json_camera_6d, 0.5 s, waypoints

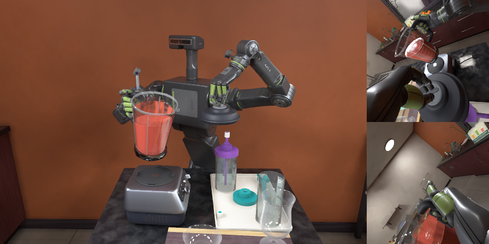R -146 -66 1050, 61 20 -77, -79 22 -57, 0, tips 54 100 78, 22 38 64, 5 38 55, -12 37 54, -29 44 66. L 142 -76 1149, 1 95 31, 90 -15 42, 4, tips 15 -41 124, 24 -59 125, 6 -60 125, -10 -43 56, -22 -42 51. Base. Camera 1604, -1 -95 -31
{"right": {"position": [-0.146, -0.066, 1.050], "rotation": [-0.053, -0.954, -0.296, -0.792, 0.221, -0.569], "gripper": 0.000, "thumb": [0.054, 0.100, 0.078], "index": [0.022, 0.038, 0.064], "middle": [0.005, 0.038, 0.055], "ring": [-0.012, 0.037, 0.054], "little": [-0.029, 0.044, 0.066]}, "left": {"position": [0.142, -0.076, 1.149], "rotation": [-0.445, -0.274, 0.852, 0.895, -0.150, 0.419], "gripper": 0.004, "thumb": [0.015, -0.041, 0.124], "index": [0.024, -0.059, 0.125], "middle": [0.006, -0.060, 0.125], "ring": [-0.010, -0.043, 0.056], "little": [-0.022, -0.042, 0.051]}, "base": [0.000, 0.000, 0.000]}

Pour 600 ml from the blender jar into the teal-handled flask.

{"right": {"position": [-0.144, -0.072, 1.049], "rotation": [-0.071, -0.957, -0.281, -0.791, 0.225, -0.569], "gripper": 0.000, "thumb": [0.054, 0.100, 0.078], "index": [0.022, 0.040, 0.060], "middle": [0.005, 0.041, 0.054], "ring": [-0.012, 0.039, 0.052], "little": [-0.029, 0.044, 0.065]}, "left": {"position": [0.144, -0.077, 1.149], "rotation": [-0.445, -0.274, 0.853, 0.895, -0.150, 0.419], "gripper": 0.000, "thumb": [0.017, -0.057, 0.118], "index": [0.022, -0.049, 0.122], "middle": [0.006, -0.053, 0.122], "ring": [-0.010, -0.042, 0.056], "little": [-0.022, -0.042, 0.051]}, "base": [0.000, 0.001, 0.154]}
